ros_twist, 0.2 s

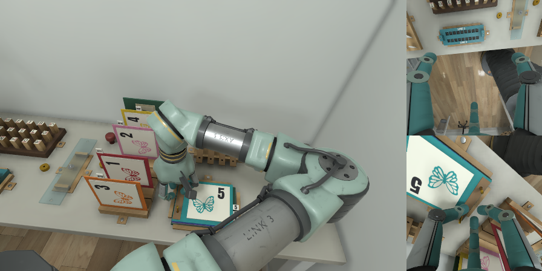R 330 -378 62, 0 0 -100, 35 94 0, 18, tips 0 -20 147, 13 8 146, -13 8 146. L 483 165 328, 0 0 -100, 0 -100 0, 142, tips 0 82 147, 71 -41 147, -71 -41 147. Base. Camera 13 -316 595, 65 -26 -71, -32 -94 5

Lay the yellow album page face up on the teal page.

right_twist: {linear: {x: 0.058, y: -0.032, z: 0.138}, angular: {x: 0.00, y: 0.00, z: 0.62}}
right_gripper: {position: 0.000}
right_thumb: {thumb_x: 0.000, thumb_y: 0.018, thumb_z: -0.010}
right_index: {index_x: -0.026, index_y: -0.016, index_z: -0.015}
right_middle: {middle_x: 0.026, middle_y: -0.016, middle_z: -0.015}
left_twist: {linear: {x: 0.000, y: 0.000, z: 0.000}, angular: {x: 0.00, y: 0.00, z: 0.00}}
left_gripper: {position: 0.142}
left_thumb: {thumb_x: 0.000, thumb_y: 0.000, thumb_z: 0.000}
left_index: {index_x: 0.000, index_y: 0.000, index_z: 0.000}
left_middle: {middle_x: 0.000, middle_y: 0.000, middle_z: 0.000}
cmd_vel: {linear: {x: 0.000, y: 0.000}, angular: {z: 0.00}}
